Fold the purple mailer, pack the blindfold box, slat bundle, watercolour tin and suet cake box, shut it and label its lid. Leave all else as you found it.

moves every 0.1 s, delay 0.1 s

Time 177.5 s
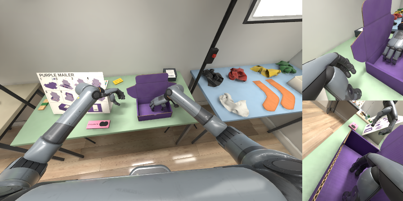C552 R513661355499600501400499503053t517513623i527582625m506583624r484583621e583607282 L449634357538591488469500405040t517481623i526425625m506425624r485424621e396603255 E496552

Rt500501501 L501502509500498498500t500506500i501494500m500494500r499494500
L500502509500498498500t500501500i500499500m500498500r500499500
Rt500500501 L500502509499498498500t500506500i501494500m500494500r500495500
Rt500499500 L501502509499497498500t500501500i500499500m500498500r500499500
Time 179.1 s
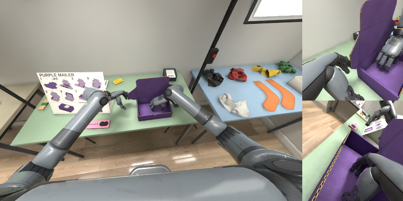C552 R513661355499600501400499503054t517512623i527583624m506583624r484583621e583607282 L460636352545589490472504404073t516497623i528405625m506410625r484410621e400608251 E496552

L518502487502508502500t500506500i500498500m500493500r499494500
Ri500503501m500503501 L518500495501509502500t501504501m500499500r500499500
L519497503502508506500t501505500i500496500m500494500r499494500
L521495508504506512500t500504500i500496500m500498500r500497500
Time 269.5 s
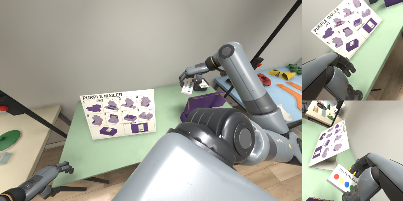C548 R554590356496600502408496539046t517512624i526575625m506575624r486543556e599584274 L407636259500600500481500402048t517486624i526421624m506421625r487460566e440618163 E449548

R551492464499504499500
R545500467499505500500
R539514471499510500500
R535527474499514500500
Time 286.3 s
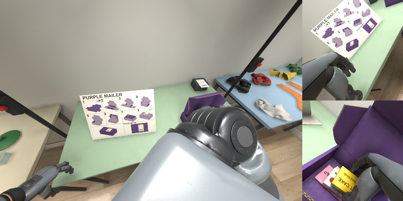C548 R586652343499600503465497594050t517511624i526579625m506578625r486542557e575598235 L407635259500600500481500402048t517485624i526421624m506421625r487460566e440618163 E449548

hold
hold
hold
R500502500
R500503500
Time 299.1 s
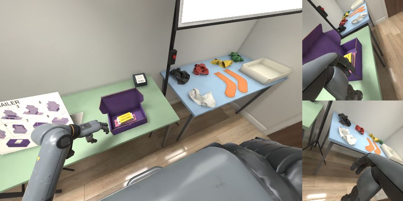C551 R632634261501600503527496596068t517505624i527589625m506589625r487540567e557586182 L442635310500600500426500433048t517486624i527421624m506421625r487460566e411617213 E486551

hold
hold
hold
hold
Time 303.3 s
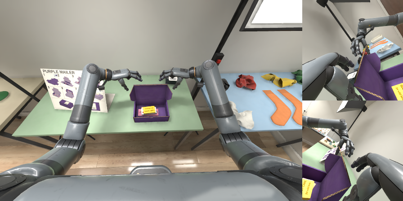C552 R527608369449586509418449527089t517494623i528600625m506600625r487540567e584607278 L472607367550586514421551467091t517507624i528400625m506400625r487460566e420610273 E499552

hold
hold
Lt500501500i500498500m500499500r500501505
Lt500503499i500496499m500496500r500499524
Lt500505499i501495499m500494500r499473549
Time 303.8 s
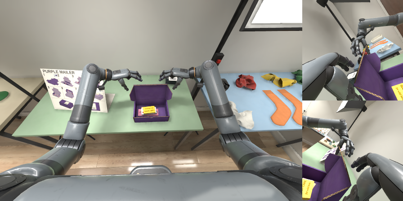C552 R527608369449586510418449527089t517494623i528600625m506600625r487540567e584607278 L472607367550586514421551467092t516508623i529398625m506400625r487460569e420611273 E499552

Lt500505499i500496499m500494500r496446550
Lr495436529
Lr497462508
Lr498482498
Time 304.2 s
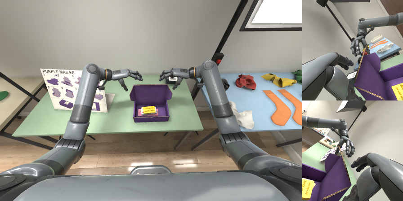C552 R527608369449586510418449527089t517494623i528600625m506600625r487540567e584607278 L472607367550586514421551467096t516512622i529395624m506393625r484414623e420611273 E499552

Lr499492498
hold
hold
Rt500498500i500502500m500501500r500499504
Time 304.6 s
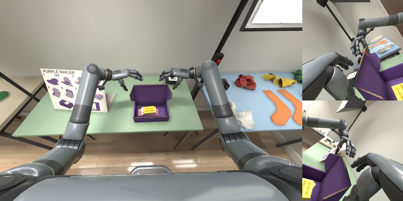C552 R527608369449586510418449527089t517494623i528600625m506600625r487540567e584607278 L472607367550586514421551467096t516513622i529394623m506393625r482394621e420611273 E499552

Rt500496499i500504499m500504500r501499521
Rt500495499i501505499m500506500r499523547
Rt500495499i500504499m500506500r496558550
Ri500503499r495561532
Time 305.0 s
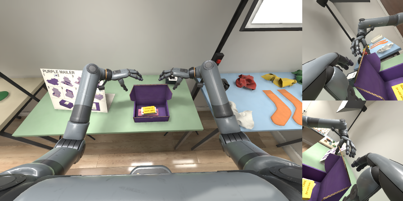C552 R527608369449586510418449527096t516490623i529605624m506604625r487547602e584607278 L472607367550586514421551467096t516513622i529394623m506393625r482393621e420611273 E499552

hold
Rr498520498
Rr499510499
hold
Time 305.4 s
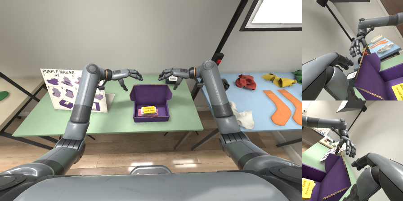C552 R527608369449586510418449527096t516488622i529604624m506607625r483601622e584607278 L472607367550586514421551467096t516513622i529394623m506393625r482393621e420611273 E499552

hold
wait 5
R498502499500501499500t501502501i500501500m500498500r500497500 L502502499500499500500t501498501i500502501m500502500r500503500
R495504498500502499500t500505502i500498501 L505504498500497501500t500495502i500505502m500505500r500505500
R494504497500503499500m500496500r500495500 L505505497500497501500
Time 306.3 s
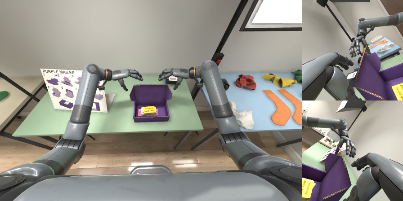C552 R526609368450586510418450528096t517488622i529604624m506606625r482606622e584608277 L473608367549586514421551466096t517512622i529395624m506394625r482395621e420611272 E499552

R495503497t500508502m500501500r500495500 L504504497500498501500t500494501i500501500m500501499
R497503498500502500500t500519503i500493502m500497500 L504503498500498500500i500503500m500504500r500503500
R497503498500503500500t500505500i500497500m500496500 L504503498500498500500t500493502i500503501m500501500r500504500
R496502497500505500500i500498499m500496500r500496500 L504503498500495500500t500501500i500502500m500502500r500502500
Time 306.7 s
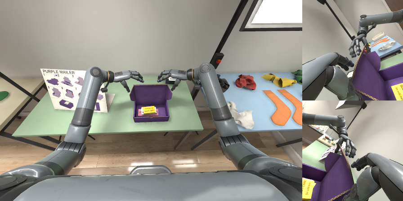C552 R524610368451586511419450530088t517497625i528599626m506604625r483600621e583609276 L475609366548586516422550463092t517507623i529399625m506398625r483398621e421612270 E499552

R496501496500508501500t500496498i500501498m500496499 L504501497500492499500t500499500i500504500m500504500r500505500
R496501495501510502500t500499499m500496500r500496500 L504501496501491498500t500501499i500502499r500505500
R496501495501511502500t500499500i500500498m500495500r500496500 L504501495501490498500t500496500i500502499m500505500r500505500
R496502496500509501500i500499499m500495500r500496500 L504501496500491499500t500502500i500503498m500505500r500505500e509509486
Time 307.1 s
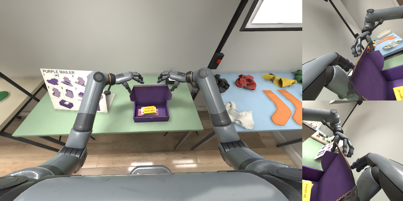C552 R523611366451585518424448540082t516499623i528596625m506598624r483596621e582614268 L476610365547585522428552454085t516505623i528406627m506403625r483405621e423616264 E499552

R496502497500507500500i500495500m500495500r500496500 L504501497500493500500t500504499m500505500r501506500
R497502498500505499500t501500500i500495500m500495500r500496500 L504501498500495501500m500505500
R497502498499504498500i500495500m500495500r500496500 L502502498499496502500i500503499m500505500r500505500
R497503497498502497500i500495500m500495500r500496500 L502502497497498503500t501501500i500502500m500505500r500504500
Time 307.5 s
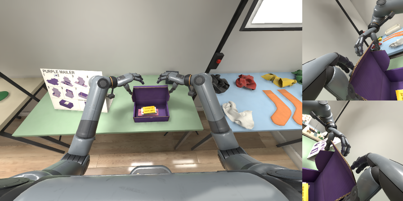C552 R521611365453586522428449547079t516497623i528592625m506593625r483592621e581615265 L478611364545586526432551448083t516508623i527410625m506408625r484411621e425618261 E499552

R497504495497500496500i500495500m500495500r500496500 L503504496497500504500i500503500m500505500
R499504492499498498500t501510501m500499500r500495500 L502504492499502502500t501495502i500499500m500501500r500502500
R500504488501496502500t501522501i499491500m500497499 L500505488501504498500t501484503i500505500m500502500r500502500
R501505486502495504500t502535499i499485499m500493499 L500505486502505496500t501471503i499512499m500505499
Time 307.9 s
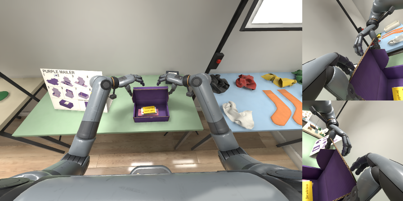C552 R521613362457588520426453548070t516501624i527586625m506587625r484586621e582616263 L479613361542588523430547446079t516508623i527412625m506413625r484414621e424619258 E499552

R501504486502495505500t503536496i499482499m500491499 L500504486502505496500t502459500i499520499m500509499
R501505487501495505500t502525496i498480497m500491499 L500505487502505495500i499519498m500508499
R500506487501494505500t500515496i499487498m500491499r500498500 L500507487502506495500t501474494i499519496m500509498r500503500
R500507487502493505500t499497500i500500499m500501500r500499500 L500507487502506496500t500481493i498520495m500511499r501508500
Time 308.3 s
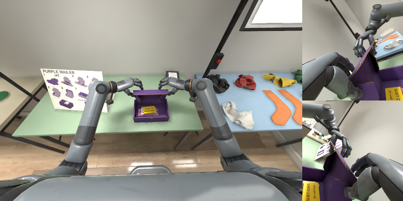C552 R521615357449584519427446542031t519528623i526573624m506578623r484585621e583617258 L479615355549584523430554453036t518476626i526425625m506422624r484416621e424620253 E499552

R501507487502493504500t498495502i500503501m500501501r501494500 L500507487502506496500t500482493i498520496m500516499
R502508488501493504500t499493502i500503501m500503501r500496500 L500508488501507496500t500498501i500502501m500502501r500499500
R502509489501493504500t499498501i500500501m500500501 L500508488501509496500t500509503i501490501m500488501r499491500
R501509490501491504500t499500500i500501500m500501500 L500509489501510496500t500509503i501489501m500483501r499489500
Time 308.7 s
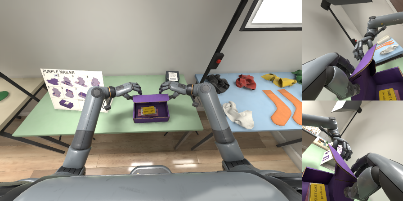C552 R521618352443581516427441534038t518522624i526575625m506578624r484580621e583618255 L479617351556581521430559460021t519471623i525433624m506434623r485422621e423621250 E499552

R501509490501490504500i500499500 L500509490501510497500t499502501i500496500m500494500r500498500
R500509490500488502500t499495500i501505500m500506500r499506500 L500510490501512498500t499499500i500501500m500499500r500501500
R500510491500486501500t499500500i500500499m500500499r500501500 L500510491500514499500t499500500i500499500m500499500r500499500
R501510492500485499500t499495500i501506500m500505500r500505500 L499510492500515501500t499507498i501492500m500491500r499492500
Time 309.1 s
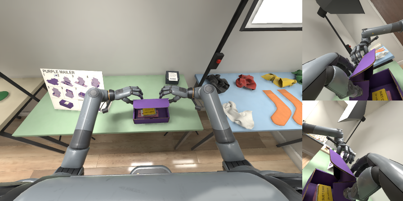C552 R522622347437577508426437523042t517520625i526577625m506579624r484581621e583618255 L479621345562578513427563472040t519479626i526424625m506421624r484415621e422620250 E499552

R501511493500484496500t499500500i500501500m500499500r500499500 L499511493500516504500t498504498i500497500m500497500r500498500
R500511493500484494500t499495500i501506500m500506500r499506500 L500511493500516506500t497509497i501493500m500494501r500495500
R500511493501485493500t500499500i500502500m500501500r500501500 L501511493500515507500t497507497i501493500m500495501r500496500
R501511493501486492500t500494499i501507499m500506500r499506500 L500511493500514508500t497511497i501487499m500489500r499490500
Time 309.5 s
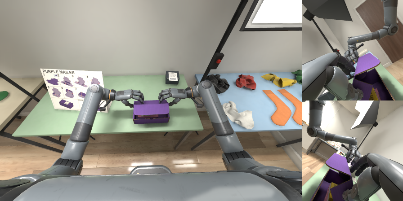C552 R522626343441580494420441504051t517515625i527582625m506582624r484584621e585615262 L479626342560580499420559490052t518485624i527418625m506416624r484411621e419618257 E499552

R501510494501488491500t500488498i501510499m500508500r499507500 L499510494501512509500t498515498i502484499m500486500r499487500
R500507496501493493500t500486498i501509499m500506500r499506500 L499506496501507506500t500508500i501489499m500490499r499491500
Rt500493500i501506500m500503501r500502499 Lt501502501i500498500m500496500r500497500
Rt500499500r500499499 L500500500500501501500t502497502i500503501m500502500r500502500
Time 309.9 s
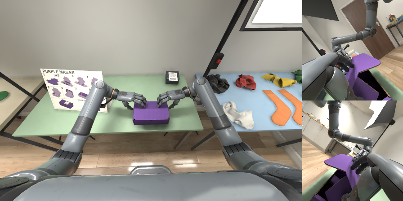C552 R522631340452587487414450490074t517502623i528594624m506591624r483592622e586612268 L478630339550586490414550504083t515500622i528401624m506401624r482397621e417615262 E499552

Ri500500501 Li500504501m500504500r500503500
Ri500497501r500499500 L500500500i500504501m500505500r500504500
Ri500495501 Lt500499500i500504501m500505500r500504500
Ri499495500 Li500504501m500504500r500505500
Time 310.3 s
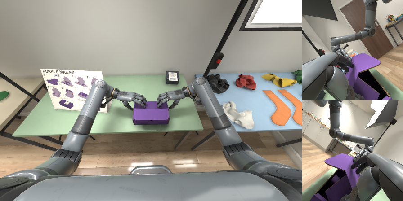C552 R522631340452587487414450490073t517503623i528595624m506591625r483591621e586612268 L478630339549587490413550505077t517497624i528403624m506404624r483400621e417615263 E499552

Rt500499500m500501500r500501500 Li500504501m500504500r500505500
R500492500t500498500i500499500m500502500r500502500 L500500494r500505500
R501479500t500500501i500498500m500500499r500501500 L499500486500502500500i500503500r500504500
R498475498499506497500t500497500i500503500m500503500r500503500 L499500486r500504500
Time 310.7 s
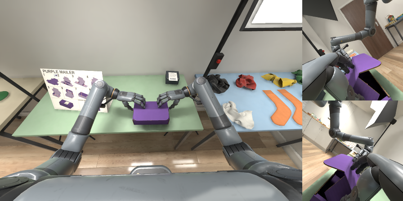C552 R522628340452587487414450490073t517502623i528591625m506592625r483591621e587611268 L478630337549587490413550505073t517496624i528405625m506410624r483406621e417615261 E499552

R493483496496517493500t501500500i500501500m500501500r500501500
R489493495493525489500t500495499i501506500m500505500r500505500e504507478 L500500498
R487497495492528487500t500498500i500502500m500501500r500501500
R485498496493529487500t500494500i501506500m500505500r500505500 Li500501500
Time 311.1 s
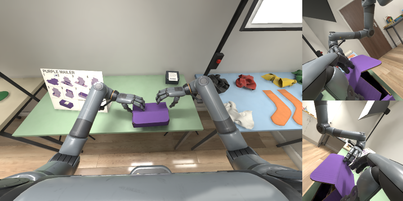C552 R520622339460591492409462517078t517500623i528594625m506594625r483595621e589613261 L478630335549587489413550506072t517496624i528406625m506410624r484409621e416615260 E499552

R484499496493529487500t500498500i500502500m500499500r500499500
R484499495493529487500t500496500i500505500m500505500r500505500e493506493
R484499495493529487500i500502500m500501500r500501500e487507499 Li500499500
R483499496493529487500t501496500i500503501m500507500r499507500e482507505
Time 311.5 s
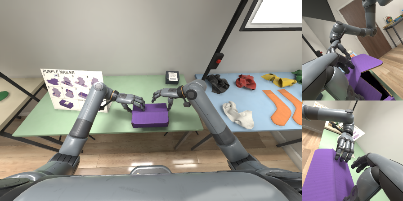C552 R514622338477597495421484559089t516493623i528599625m506597625r483597621e586616258 L478630335549587489413550506072t517497623i528407625m506410624r484410621e416615260 E499552

R483499496493530487500i500502500m500501500r500501500
R483499497493530487500t503500500i500504499m500506500r499506500 Li500503500
R483499497493529486500t504503501 Lt500496500i500502500m500501500r500504500
R483500498492529486500t505504502i500505499m500506500r499506500 Lt500489501i500505501m500502500
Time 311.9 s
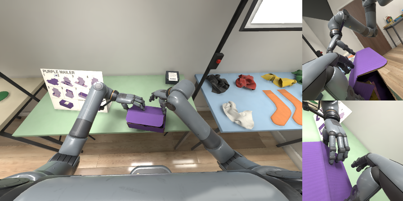C552 R508622336493599491453505588096t513482620i529602624m506602625r482602621e577617264 L478630335549587489413549506076t517500623i528405625m506410624r484410621e416615260 E499552

R484501498492530487500i500501500m500501500r500501500 Lt501483501i499507501m500504500
R486503498495522490500t512511506r500499500 Lt501482501i499508501
R493506498498510494500t502504502i500497501m500500499r500499500 Lt501490500i500507500m500503500r500502500
R498506498500502498500t499505502i500496501m500497500r500497500 Lt499497500m500503500r500504500
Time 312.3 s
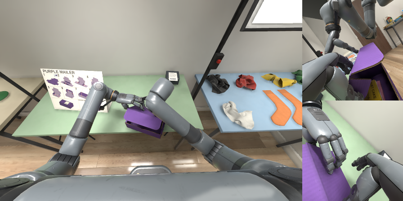C552 R503623334504598482487518598096t518488622i529604624m506605625r482605621e566617271 L478630334549586489414550506059t517487624i528410625m506413624r484413621e417615259 E499552

R499507497501499500500t499507502i499493501r501494500 Lm500503500r500505500
R500508498t500517504i499488502m500494501 Lt499500500m500503500r500505500
R500508498501499500500t501530504i499482502m500491501r501494500 Li500501500
R500507498501499500500t501528502i499484501m500491500 L495495506m500501500r500500499
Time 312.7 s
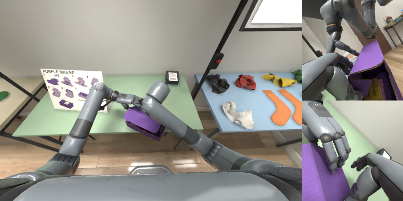C552 R503626334504599483487517598082t517499625i528594626m506601625r483599621e567617270 L478630335549587489413550506056t516487624i527413625m506417624r484419621e416615260 E499552

R500507498501499501500t501530499i499484500m500490500 L489488516500499500500m500499500r500498500
R500506499501499500500t501521497i499489499m500492500 L488486524500494505500t501500500i500499500m500498500r500496500
Rt501509496i500496499m500493499 L491490527500489513500t500499500i500501500m500499500r500498501
Rt500487497i500498498m500485499r502482500 L494496527501484520500t500507500i501494500m500494500r499493500
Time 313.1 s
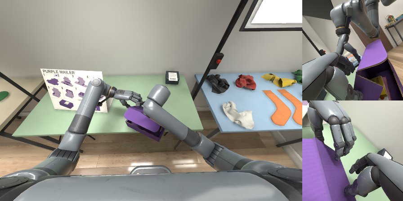C552 R503628333504599485486516598036t517530626i526577626m506590625r483596621e568618268 L475626341547588491412547503056t516487624i527414625m506416624r484417621e415613264 E499552

Rt499475498i501505499m500492500r501484500 L497500527501480525500t500510500i501493500r500495500e497492512
Rt499467497i501510499m500501500r501493500 L500503529501481525500t500508500i501494500m500495500r499494500
Rt500466496i501515500m500512500r499508500 L503506532501485522500t500507500i500495500m500497500r500498500
Rt501467495i502517500m500516500r499515500 L505511536501493515500t500507500i501495500m500494500r499493500
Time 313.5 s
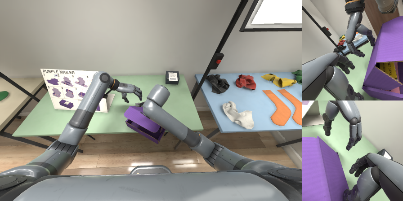C552 R503628333504599485485516598050t517513623i527579625m506580625r484582621e569618268 L472627353517599499404516479070t517495624i528407625m506411624r484411621e414609271 E499552

Rt501477496 L508516540501502507500t500505500i500497500m500497500r500497500
Rt501488498 L516518533501507502500t500506500i500496500m500493500r499492500
Rt500498500i500501500 L526518521501507501500t500503500i500499500m500496500r500496500
Rt500502502 L538520511501506501500t500504500i500498500m500494500r499495500
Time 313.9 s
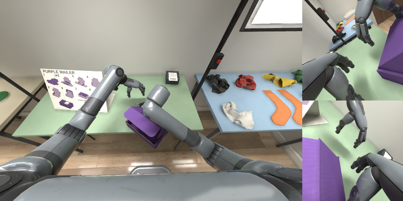C552 R503628333505599485485516598096t517482618i528596625m506596625r483596621e569618268 L476633368503600499403503477081t516502624i528402625m506406625r483406621e421602284 E499552

Rt500506502 L547523506501506501500m500497500
Rt500507502 L545524503501505501500t501503500i500498500m500497500r500497500
Rt500508502 L536523501501505501500
Rt500506501 L523523497
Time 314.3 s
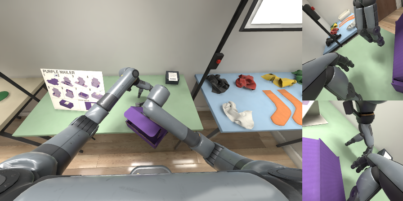C552 R502628333504599485485516598093t517486620i528596625m506596625r483596621e568618268 L493642372501600499401501485089t516506624i528400625m506401625r483401621e433600291 E499552

Rt500505501 L510522493
L502516490
Rt500503501 L500508489
L500502491
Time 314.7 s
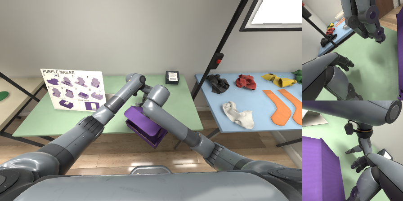C552 R503628333504599485485516598086t517493622i528596625m506596625r483597621e568618268 L499651370501600500401501488091t517507624i529399625m506400625r483399621e437602290 E499552

Rt500502501
Rt500502500 L500500499
Rt500503500
Rt500503501
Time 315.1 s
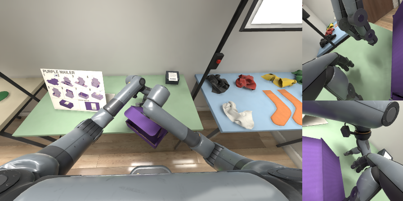C552 R503628333504599485485516598084t516495623i528596625m506596625r483597621e568618268 L499651368501600500401501488091t517507624i529399625m506400625r483399621e435604288 E499552

hold
R502498502501499501500 L499498500t500497500i500502500m500502500r500502500
R510490511505498502500 L493494502t500495501m500501500
R518482521509495503500t501499500 L487489505t500487502i500506501m500504500r500505500
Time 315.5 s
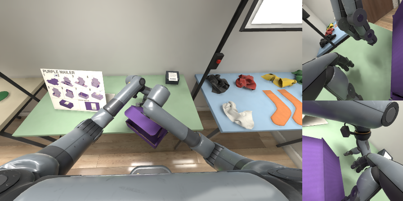C552 R503627334504599486484514598081t516498623i528596625m506596625r483597621e570617268 L499651368501600500401501488089t517505624i528401625m506400625r483400621e435603288 E499552

R524480530510491503500 L483485507t500497500i500503500m500504500
R527482536508487503500t500499500 L480483507t500499499i500503499m500505500r500504500
R528489542504480502500 L478482507i500501499m500505500r500504500
R529495545501475501500 L477482507499501501500t500499499i500503499m500505500r500504500
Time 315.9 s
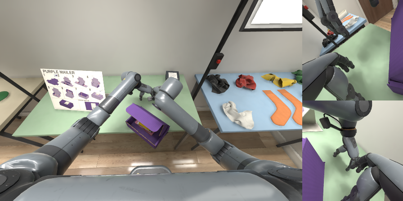C552 R512620346501600498472502596082t517497624i528596625m506596625r483597621e577615270 L492645370501600500401501488078t517499624i528405625m506404625r483405621e432602290 E499552

R529497546500473501500 L477485504t500497500i500505500m500504500r500504500
R528499546500473501500 L476489498t500495500i499505500m500505500r500504500
R522504542501473501500 L473491490500499499500t500495500i499506500m500504500r500504500
R515510536501473501500 L469494483500498498500i499505500m500505500r500504500
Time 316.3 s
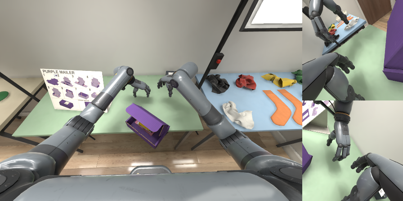C552 R524619366500600499437501578082t517497624i528596625m506596625r483597621e585605279 L482639371500600500401500489072t517498624i528410625m506410625r484409621e426600290 E499552

R507517531500471500500 L467496477500498498500t500496500i500505500m500504500r500504500
R502522527500471500500 L466498475500498498500t499496500i499505500m500505500r500504500
R499522522501475500500 L465498475500498498500t499496500i500505500m500505500r500504500
R499517516501480500500 L465498474499499498500t500496500i500505500m500505500r500505500
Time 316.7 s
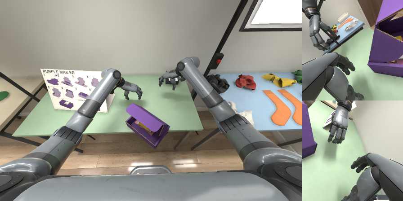C552 R528627381500600499408500540082t517497624i528596625m506596625r483597621e581594294 L466636361503600501401504485059t517492624i527417625m506416625r484415621e412605276 E499552

R499508508501489500500 L465498474499499498500t500496500i500504500m500504500r500505500
L465498473500498497500t500496500i500505500m500505500r500505500
R500500499500500500500 L467498472500498497500t500496500i500504500m500505500r500505500
L470498471500498497500t500496500i500505500m500505500r500505500e486505468
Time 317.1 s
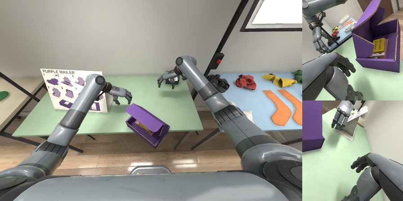C552 R528630384500600500404500527082t517497624i528596625m506596625r483597621e578591297 L453636351507600502402507483051t517488624i526421625m506421625r484420621e405607265 E499552

L476500469500498495500t500496500i500504500m500504500r500505500e490506464
L482501466501498493500t500493500i500505500m500505500r500506500e493507459
L488502461501499491500t500496500i500504500m500504500r500505500e497507454
L491503457501498489500t500493500i500505500m500505500r501506500
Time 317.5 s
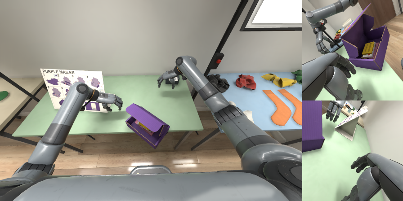C552 R528630384500600500404500527082t517497624i528596625m506596625r483597621e578591297 L442635338514599504403514480040t517483624i526427625m506427625r485426621e400609249 E499552

L492503456502498489500t500496500i500504500m500504500
L492503456502498489500t500495500i500505500m500505500r501506500
L493503456502498489500t500495500i500504500m500504500
L495504457501498489500t500495500i500505500m500505500r500505500
